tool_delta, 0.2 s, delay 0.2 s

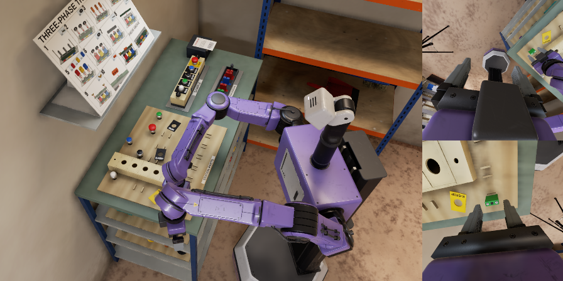R -98 1324 682, 0 100 1, 94 0 -33, 48. L -77 1077 443, 0 100 0, -18 0 98, 94. Base. Camera 1397, 2 81 59, 100 -3 0

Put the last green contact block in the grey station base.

R499499501501499500500 L500501500 B500500500
